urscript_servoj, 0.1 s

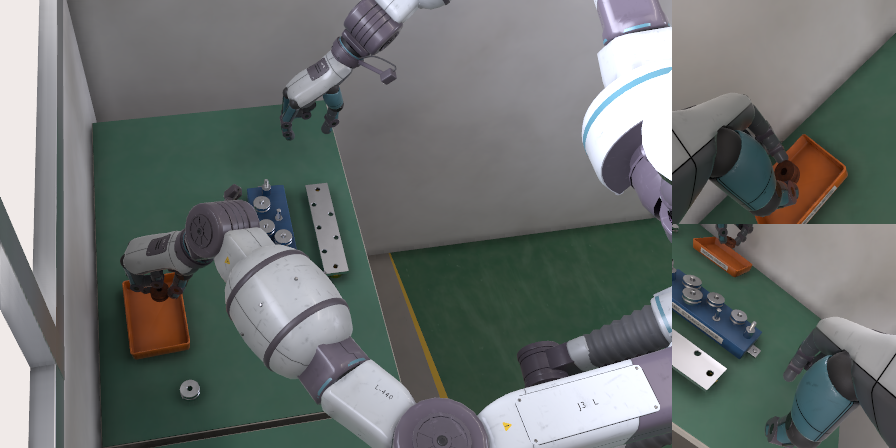R joints 26 121 -19 122 76 -17 40, 613 -480 88, 3 1 -100, 99 16 3, 34, tips 21 21 153, 21 96 155, 9 54 93. L joints 118 12 -85 75 53 -67 54, 914 -148 80, 3 0 -100, -97 25 -3, 13, tips 21 -35 153, 23 -82 154, 9 -56 79. Torso joints 332. Camera 805 627 1265, -14 -59 -80, -99 16 6
servoj([0.4583, 2.1149, -0.3330, 2.1254, 1.3244, -0.2918, 0.7063]) # right
rq_move(182) # right
set_thumb([0.021, 0.021, 0.153]) # right
set_index([0.021, 0.096, 0.155]) # right
set_middle([0.009, 0.054, 0.093]) # right
servoj([2.0548, 0.2086, -1.4910, 1.3014, 0.9235, -1.1666, 0.9405]) # left
rq_move(227) # left
set_thumb([0.021, -0.035, 0.153]) # left
set_index([0.023, -0.082, 0.154]) # left
set_middle([0.009, -0.056, 0.079]) # left
set_torso([0.332])

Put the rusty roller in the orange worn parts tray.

servoj([0.4595, 2.1168, -0.3354, 2.1252, 1.3283, -0.2891, 0.7032]) # right
set_middle([0.009, 0.055, 0.093]) # right
servoj([2.0319, 0.2113, -1.4915, 1.2553, 0.9277, -1.1180, 0.8836]) # left
rq_move(255) # left
set_thumb([0.023, -0.048, 0.150]) # left
set_index([0.025, -0.071, 0.152]) # left
set_middle([0.009, -0.055, 0.080]) # left
